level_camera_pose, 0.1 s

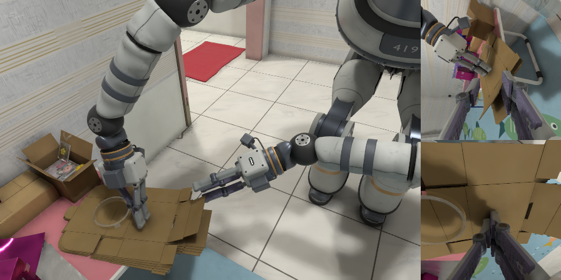R -191 522 378, 15 93 -34, 97 -21 -14, 0. L -43 480 418, -93 35 -11, 28 88 38, 36. Camera 817, -4 63 77, 100 7 0
R452631345515593466597479486000 L489620354407535489528588538036

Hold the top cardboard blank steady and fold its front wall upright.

R452632345515593466597479486000 L485615355407534489528588538036
